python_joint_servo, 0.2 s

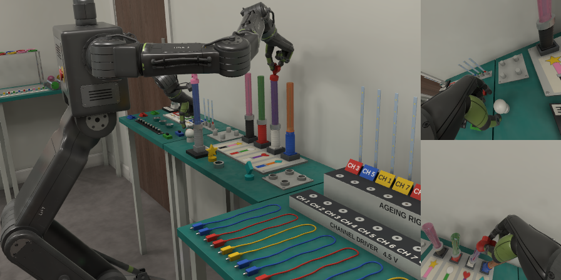R joints 87 28 -72 83 64 -70 57, 619 -56 1065, 1 29 -96, 100 6 3, 0, tips 16 36 123, 16 57 124, 6 45 63, -10 43 56, -22 42 51. L joints 78 57 -111 128 30 -85 116, 405 259 826, 0 0 -100, -84 -54 0, 33, tips 15 -14 124, 15 -80 125, 6 -43 74, -10 -40 66, -22 -39 59. Torso joints 414. Base. Camera -184 -1518 1352, 34 89 -31, 93 -37 -6
right.servo_j([1.526, 0.482, -1.255, 1.443, 1.124, -1.225, 0.993])
right.gripper.move(0.000)
right.move_thumb(0.016, 0.036, 0.123)
right.move_index(0.016, 0.057, 0.124)
right.move_middle(0.006, 0.045, 0.063)
right.move_ring(-0.010, 0.043, 0.056)
right.move_little(-0.022, 0.042, 0.051)
left.servo_j([1.370, 0.998, -1.935, 2.228, 0.527, -1.486, 2.032])
left.gripper.move(0.033)
left.move_thumb(0.015, -0.014, 0.124)
left.move_index(0.015, -0.080, 0.125)
left.move_middle(0.006, -0.043, 0.074)
left.move_ring(-0.010, -0.040, 0.066)
left.move_little(-0.022, -0.039, 0.059)
torso.move(0.414)
base.move(0.000, 0.000, 0.000)

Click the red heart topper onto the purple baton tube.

right.servo_j([1.594, 0.415, -1.330, 1.406, 1.097, -1.301, 0.988])
right.move_thumb(0.018, 0.049, 0.119)
right.move_index(0.018, 0.045, 0.120)
right.move_little(-0.021, 0.041, 0.051)
left.servo_j([1.379, 0.998, -1.940, 2.231, 0.532, -1.486, 2.033])
left.move_thumb(0.015, -0.013, 0.124)
torso.move(0.412)
